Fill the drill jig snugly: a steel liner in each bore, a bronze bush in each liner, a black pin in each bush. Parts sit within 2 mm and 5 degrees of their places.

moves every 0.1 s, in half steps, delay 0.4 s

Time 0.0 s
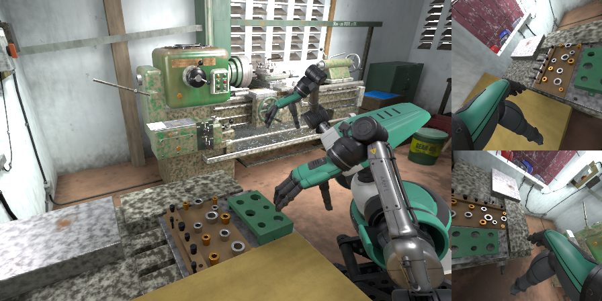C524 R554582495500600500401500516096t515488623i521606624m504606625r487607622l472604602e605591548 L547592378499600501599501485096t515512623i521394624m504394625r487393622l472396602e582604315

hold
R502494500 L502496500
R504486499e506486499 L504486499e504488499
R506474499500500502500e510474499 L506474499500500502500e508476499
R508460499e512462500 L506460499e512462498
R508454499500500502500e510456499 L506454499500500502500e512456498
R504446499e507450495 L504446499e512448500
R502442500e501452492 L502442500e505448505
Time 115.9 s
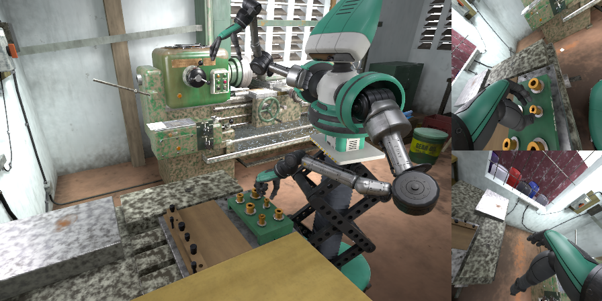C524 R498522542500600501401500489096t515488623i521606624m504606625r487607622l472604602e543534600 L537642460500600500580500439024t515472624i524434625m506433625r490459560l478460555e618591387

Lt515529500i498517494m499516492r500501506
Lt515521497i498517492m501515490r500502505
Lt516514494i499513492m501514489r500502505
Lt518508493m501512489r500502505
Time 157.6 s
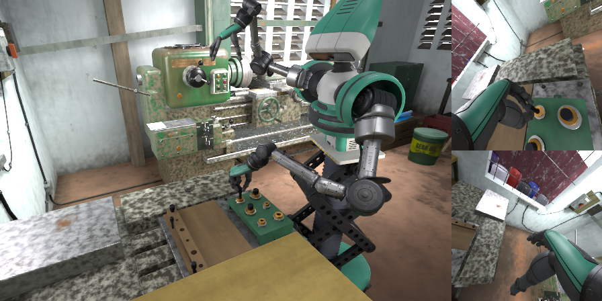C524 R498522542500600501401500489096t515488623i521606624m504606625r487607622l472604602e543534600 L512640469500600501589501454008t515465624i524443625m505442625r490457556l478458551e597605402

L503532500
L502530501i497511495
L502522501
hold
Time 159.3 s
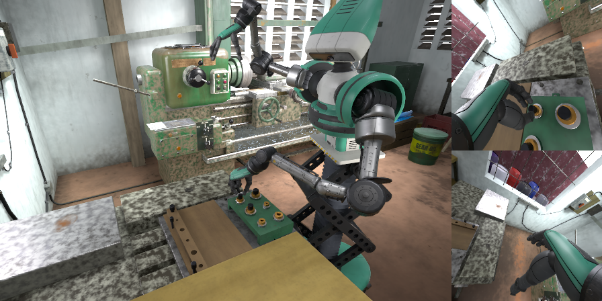C524 R498522542500600501401500489096t515488623i521606624m504606625r487607622l472604602e543534600 L512643469500600501589501454016t515469624i524439625m505438625r490457556l478458551e598605402

L451498396500486500500
L451502396500486500500r500500502l500500502
L451506396498486499500r500500502
L451506396498488499500l500500501
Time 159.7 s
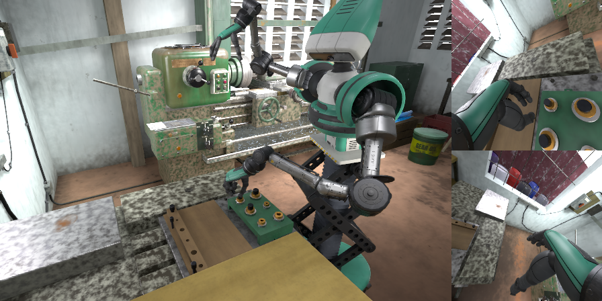C524 R498522542500600501401500489096t515488623i521606624m504606625r487607622l472604602e543534600 L507639458500600501591501458020t515471624i524436625m506435625r490459561l478460555e598602398

L451508396499486502500r500500502
L453510397499486502500
L453512397499486502500r500501501
L451512396500488500500
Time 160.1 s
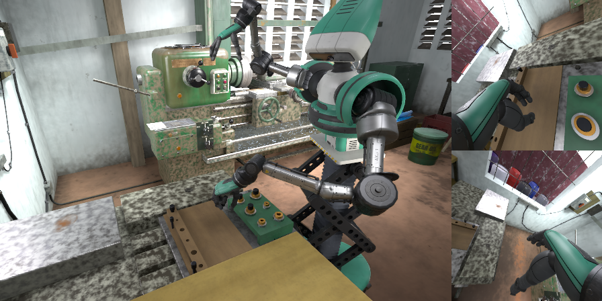C524 R498522542500600501401500489096t515488623i521606624m504606625r487607622l472604602e543534600 L497640437500600501594500466021t515471624i524436625m506435625r490459564l479461559e597597394

L451516396500488500500
L453516397497486500500
L458516408497488500500
L464516423499490502500
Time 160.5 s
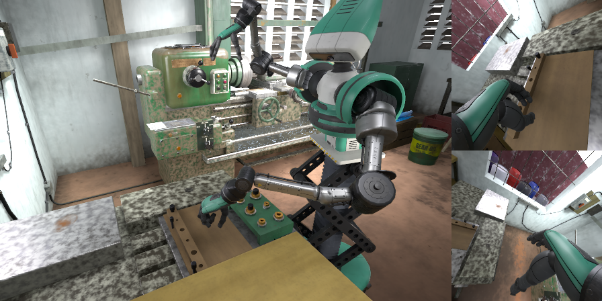C524 R498522542500600501401500489096t515488623i521606624m504606625r487607622l472604602e543534600 L487642416500600501597500475021t515471624i524436625m506435625r490459566l479461559e593595393

L477518449499494502500
L487516473497496500500
L495510489497498500500
hold
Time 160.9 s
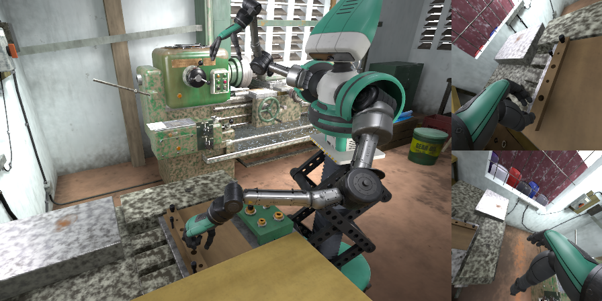C524 R498522542500600501401500489096t515488623i521606624m504606625r487607622l472604602e543534600 L478645396501600501599500484021t515471624i524436625m506435625r490460566l479461559e585593395

L500502500
hold
hold
hold
